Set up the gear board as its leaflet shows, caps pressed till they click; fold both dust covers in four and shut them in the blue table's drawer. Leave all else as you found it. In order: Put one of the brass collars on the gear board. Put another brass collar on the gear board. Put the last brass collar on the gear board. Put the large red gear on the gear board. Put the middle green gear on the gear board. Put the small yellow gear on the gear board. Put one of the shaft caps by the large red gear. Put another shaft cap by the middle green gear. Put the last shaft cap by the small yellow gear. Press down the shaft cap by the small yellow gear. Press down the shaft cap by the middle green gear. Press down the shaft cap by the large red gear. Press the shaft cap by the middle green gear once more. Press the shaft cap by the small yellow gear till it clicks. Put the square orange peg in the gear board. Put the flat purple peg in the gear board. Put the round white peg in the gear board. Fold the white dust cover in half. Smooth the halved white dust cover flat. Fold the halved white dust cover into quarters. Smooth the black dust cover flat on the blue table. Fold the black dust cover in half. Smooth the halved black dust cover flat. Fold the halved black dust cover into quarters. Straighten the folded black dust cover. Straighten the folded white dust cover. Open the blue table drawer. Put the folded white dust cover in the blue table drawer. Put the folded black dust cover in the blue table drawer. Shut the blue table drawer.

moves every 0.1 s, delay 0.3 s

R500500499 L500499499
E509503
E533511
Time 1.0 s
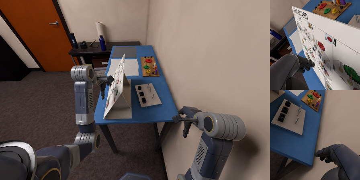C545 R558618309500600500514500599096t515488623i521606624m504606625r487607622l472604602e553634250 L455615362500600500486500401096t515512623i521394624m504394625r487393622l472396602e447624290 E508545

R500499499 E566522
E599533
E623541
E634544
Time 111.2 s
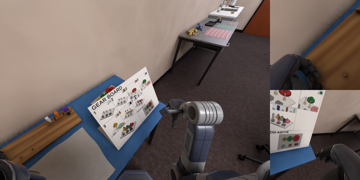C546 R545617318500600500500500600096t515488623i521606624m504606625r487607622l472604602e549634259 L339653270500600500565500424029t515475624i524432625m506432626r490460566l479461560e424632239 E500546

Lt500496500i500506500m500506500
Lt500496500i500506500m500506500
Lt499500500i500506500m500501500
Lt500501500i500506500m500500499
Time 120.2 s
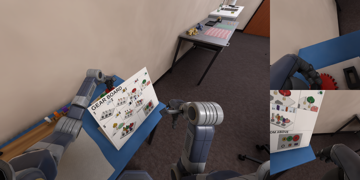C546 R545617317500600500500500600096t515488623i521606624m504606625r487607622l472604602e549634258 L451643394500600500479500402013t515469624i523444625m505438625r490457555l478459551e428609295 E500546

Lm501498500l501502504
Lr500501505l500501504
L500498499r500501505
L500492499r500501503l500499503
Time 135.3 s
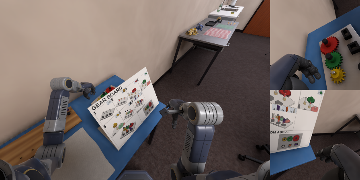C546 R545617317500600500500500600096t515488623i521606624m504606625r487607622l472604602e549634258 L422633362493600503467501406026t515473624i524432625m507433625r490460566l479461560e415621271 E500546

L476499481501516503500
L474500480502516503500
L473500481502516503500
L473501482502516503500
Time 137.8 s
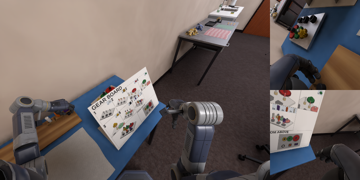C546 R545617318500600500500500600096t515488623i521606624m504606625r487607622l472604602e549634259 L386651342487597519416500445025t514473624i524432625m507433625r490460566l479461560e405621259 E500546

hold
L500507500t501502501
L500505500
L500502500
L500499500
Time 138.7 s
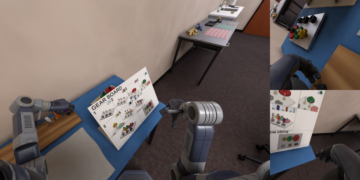C546 R545617317500600500500500600096t515488623i521606624m504606625r487607622l472604602e549634258 L387650342487597519416500445026t516474625i524432625m507433625r490460566l479461560e405621258 E500546

Lt500499499
L501498499
L501493499t499499499
L502487498
L503478497501498501500
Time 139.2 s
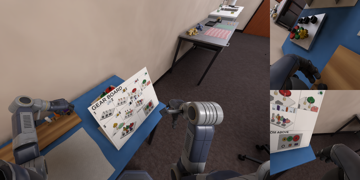C546 R545617317500600500500500600096t515488623i521606624m504606625r487607622l472604602e549634258 L387650342488597519416500445027t516475625i524432625m507433625r490460566l479461560e405621258 E500546

L503471497502495502500
L503476497504492503500
L503485498505489504500
L502492499505488504500
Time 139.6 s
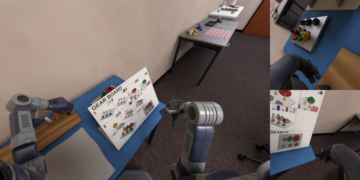C546 R545617317500600500500500600096t515488623i521606624m504606625r487607622l472604602e549634258 L387643341486597520417500444026t515474624i524432625m507433625r490460566l479461560e405620258 E500546

L502496499504489504500
L502498499503492503500
L502499499502495502500
hold
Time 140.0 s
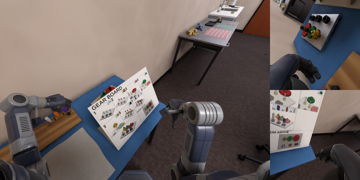C546 R545617317500600500500500600096t515488623i521606624m504606625r487607622l472604602e549634258 L388637341476594524429500430026t515474624i524432625m507433625r490460566l479461560e410624255 E500546

hold
L500499499
hold
hold
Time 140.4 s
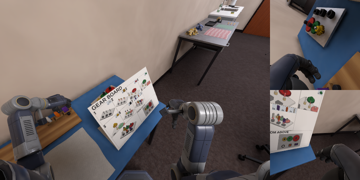C546 R545617317500600500500500600096t515488623i521606624m504606625r487607622l472604602e549634258 L388637341474593524432500426026t515474624i524432625m507433625r490460566l479461560e411626254 E500546

Lt500504501i499495502m499503498
Lt500515503i497482503m499516486
Lt500528501i497470500m499523469
Lt500531498i494471497m500518458
Lt501522496i494481496m501506468
Li495492497m501501486
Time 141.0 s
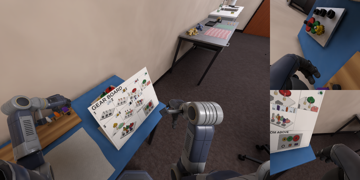C546 R545617317500600500500500600096t515488623i521606624m504606625r487607622l472604602e549634258 L388637341474593524432500427038t515485627i522419628m506445615r490460566l479461560e411625254 E500546

Lt500504499m500500495
Lm500500497
hold
Lt500490501i500512502
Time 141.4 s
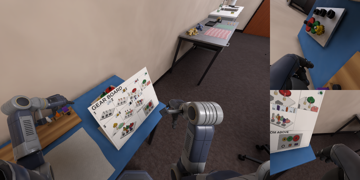C546 R545617317500600500500500600096t515488623i521606624m504606625r487607622l472604602e549634258 L388637341474593524432500427070t516511623i516395624m506457577r490460566l479461560e411625254 E500546

L500501500t500484501i500519502
L500502500501500500500t500486501i500516501
L500502500t500488500i500512500
L500501500t500487500i500512500
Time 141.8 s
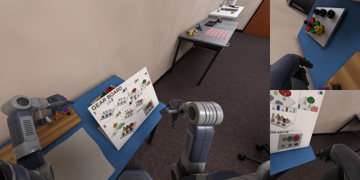C546 R545617317500600500500500600096t515488623i521606624m504606625r487607622l472604602e549634258 L388637341474593524432500427061t515506624i515402625m506457574r490460566l479461560e411625254 E500546

L500500500t500487500i500512500
Lt500489500i500512500
Lt500491500i500505500
Lt499500500i500501500
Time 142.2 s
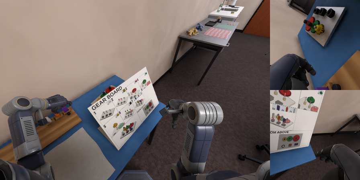C546 R545617317500600500500500600096t515488623i521606624m504606625r487607622l472604602e549634258 L387638342474593525432500427034t515488624i515421625m506457574r490460566l479461560e412626253 E500546

Lt500498499i500506499m500500499r500500499l500500499
Lt500496500i499503500m500499500r500501500l501500500
Lt501496499i500503499r500500499
Lt500500501i500499500m500500501r500500501
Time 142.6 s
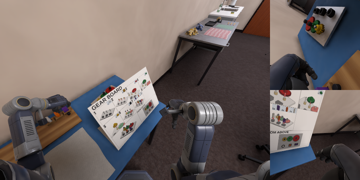C546 R545617317500600500500500600096t515488623i521606624m504606625r487607622l472604602e549634258 L387638342474593525432500427023t515480625i515428625m506457574r490460566l479461560e412626253 E500546

Lt500499500i500502500
Lt500494499i500507499m500500498r500500499l500500499
Lt500497500i500501500m500499500r500500499l499500500
Lt500501500i500497500m500500501r500500501
L501500499r500500501
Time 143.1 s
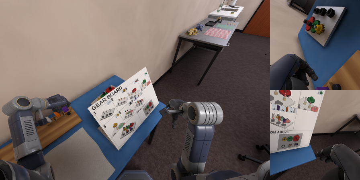C546 R545617317500600500500500600096t515488623i521606624m504606625r487607622l472604602e549634258 L387638342474593525432500427017t515477624i515432625m506457574r490460566l479461560e412626253 E500546

L501502499l501500500
L501506499
L500510499
L500512499
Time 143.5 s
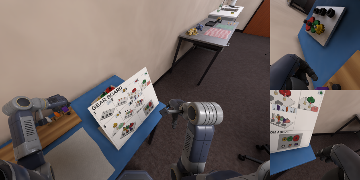C546 R545617317500600500500500600096t515488623i521606624m504606625r487607622l472604602e549634258 L387638342474593525432500427017t515476624i515431625m506457574r490460566l478461560e412626253 E500546

L501514500
L501515500
L501515500
L501514499
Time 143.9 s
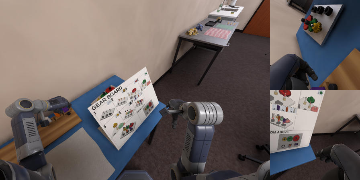C546 R545617317500600500500500600096t515488623i521606624m504606625r487607622l472604602e549634258 L387643342474593525432500427017t515476624i515431625m506457575r490460566l479461560e414627252 E500546

L501514499
L500512499
L500508499
L501504499
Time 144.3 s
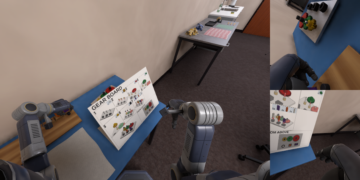C546 R545617317500600500500500600096t515488623i521606624m504606625r487607622l472604602e549634258 L387650342474593525432500427017t515476624i515431625m506457575r490460566l479461560e417629251 E500546

hold
hold
Lt500498500
Lt500495500i499503500
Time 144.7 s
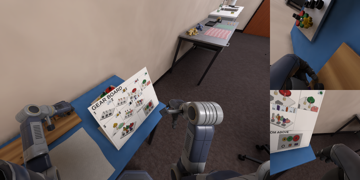C546 R545617317500600500500500600096t515488623i521606624m504606625r487607622l472604602e549634258 L387654342474593525432500427017t515476624i515431625m506457575r490460566l479461560e417629251 E500546

hold
Lt501496500i500503500
Lt500496500i500504500
hold
Lt500496500i500504500
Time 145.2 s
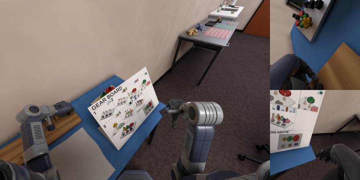C546 R545617317500600500500500600096t515488623i521606624m504606625r487607622l472604602e549634258 L387654342474593525432500427012t515472624i515433625m506457574r490460566l479461560e417629251 E500546

Lt500497500i500504500
Lt501496500i501504500
Lt501498499i501502499
Lt501494498i501506498m500500498r500500498l500500499
Lt501490497i501510497m500500497r500500497l500500497
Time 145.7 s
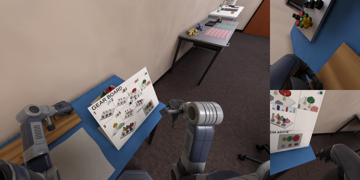C546 R545617317500600500500500600096t515488623i521606624m504606625r487607622l472604602e549634258 L387654342474593525432500427007t514468624i515437626m506457574r490460566l479461560e417629251 E500546

Lm500500497r500500497
Lt501490497i501510497m500500497r500500497l501500497
Lt501493498i501506498m500500497r500500497
Lt500496499i500503499m500500497r500500497l501499498
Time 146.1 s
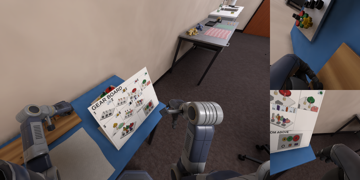C546 R545617317500600500500500600096t515488623i521606624m504606625r487607622l472604602e549634258 L387654342474593525432500427005t515467624i516439625m506457572r490460564l479461557e417629251 E500546

Lm500500497l500499498
Lm500500497r500499498
L500496500
L501490500e492497501
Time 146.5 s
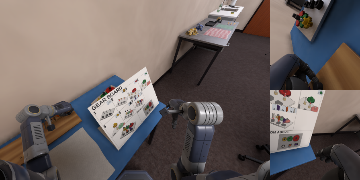C546 R545617317500600500500500600096t515488623i521606624m504606625r487607622l472604602e549634258 L387654342474593525432500427005t515468624i515438625m506456568r490460560l479460554e417629251 E500546

L502480499
L504471497
L512469499500501500500
L522474502499502500500
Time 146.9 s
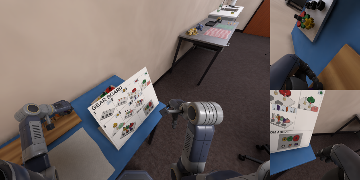C546 R545617317500600500500500600096t515488623i521606624m504606625r487607622l472604602e549634258 L387649342474593525432500427005t515468624i515438625m507456566r490459559l479460554e415628251 E500546

L529481507499503500500
L532487512500504500500
L533491515500504500500
L533493516500504500500
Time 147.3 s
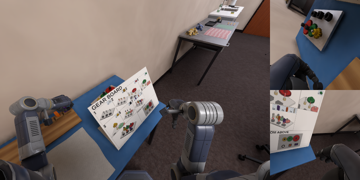C546 R545617317500600500500500600096t515488623i521606624m504606625r487607622l472604602e549634258 L395638344474593525430500428005t515468624i515438625m507456566r490459559l479460554e413627254 E500546

L533495517500504500500
L533495518501504500500
L533496518501503500500
L532498518500502500500
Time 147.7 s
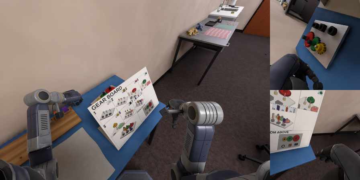C546 R545617317500600500500500600096t515488623i521606624m504606625r487607622l472604602e549634258 L410635351476593526426499433005t515468624i515438625m507456566r490459559l479460554e414625259 E500546

L532499519500502500500
L531500520
L530503519
L527507518i501505499m500500501r499499500e503495512
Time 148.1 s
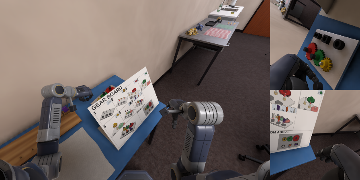C546 R545617317500600500500500600096t515488623i521606624m504606625r487607622l472604602e549634258 L424634360477593527423499436005t515468624i515438625m507456566r490459559l479460554e415624266 E500546

L518509511i501504499
L507509504t501495499i501505499
L501507500t500496499i500504499m500499499
hold
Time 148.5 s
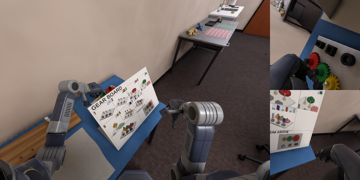C546 R545617317500600500500500600096t515488623i521606624m504606625r487607622l472604602e549634258 L434638367477593527423499436005t515468624i516438625m507456567r490459559l479460554e416622271 E500546

hold
Lm500500501
hold
hold
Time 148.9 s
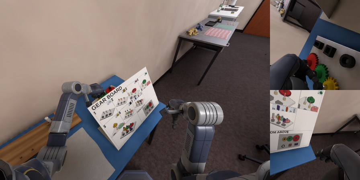C546 R545617317500600500500500600096t515488623i521606624m504606625r487607622l472604602e549634258 L435639368477593527423499436006t515468624i515438625m507456567r490459559l479460554e417622271 E500546

L500500498501499500500
L500501498
L501502498
L501502499
L500503499
L500503499
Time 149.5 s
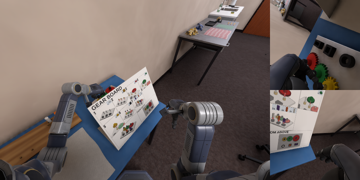C546 R545617317500600500500500600096t515488623i521606624m504606625r487607622l472604602e549634258 L435640368477593528424500435006t515468624i515438625m507456567r490459559l479460554e417623270 E500546

L500503499
L501503499
L501503499
hold
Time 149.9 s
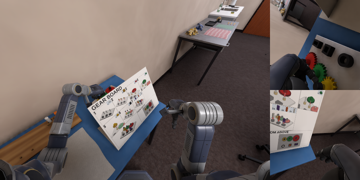C546 R545617317500600500500500600096t515488623i521606624m504606625r487607622l472604602e549634258 L435642368477593528424500435006t515468624i515438625m507456567r490459559l479460554e418624269 E500546

L500501499
hold
hold
Lt501497499
